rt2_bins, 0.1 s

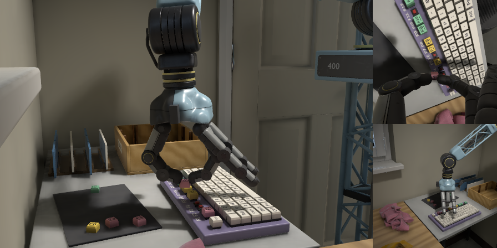R 678 7 68, -5 5 -100, -73 68 7, 10, tips 0 -18 158, 30 122 159, 0 15 160, -30 123 159. Base. Camera 1053 587 306, -53 -82 -18, -84 54 0

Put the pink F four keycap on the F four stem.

0 125 131 128 128 127 150 255 128 128 128 128 128 128 128 128 128 128 128 128 128 128 128
